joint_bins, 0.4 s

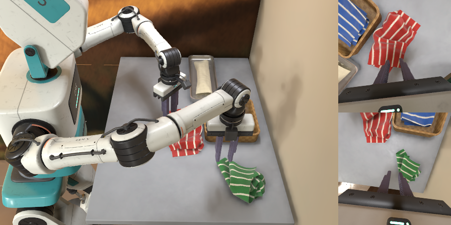R joints 113 20 -112 54 -65 92 -54, 596 -195 132, 0 0 -100, 99 -10 0, 27. L joints 102 27 -96 96 -79 88 22, 457 90 61, 0 0 -100, -73 -69 0, 36. Torso joints 301. Base. Camera 357 -829 938, 8 72 -68, 99 -10 0

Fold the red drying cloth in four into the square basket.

128 128 128 128 128 128 128 55 125 141 128 150 123 125 100 61 128 128 128 128
